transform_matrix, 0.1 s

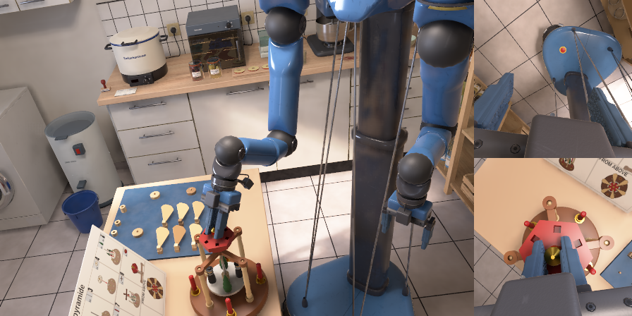R 553 -143 260, 50 2 -87, 5 -100 0, 21. L 220 235 175, 0 0 -100, 0 -100 0, 94. Base. Camera 1005 470 1008, -56 -60 -57, -65 75 -14
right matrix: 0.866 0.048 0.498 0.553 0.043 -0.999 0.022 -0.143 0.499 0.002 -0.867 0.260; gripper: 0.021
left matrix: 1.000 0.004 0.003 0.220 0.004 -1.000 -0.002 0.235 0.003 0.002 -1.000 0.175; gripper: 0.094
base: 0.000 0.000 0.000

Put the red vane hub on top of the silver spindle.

right matrix: 0.865 0.048 0.499 0.553 0.043 -0.999 0.022 -0.143 0.500 0.002 -0.866 0.254; gripper: 0.000
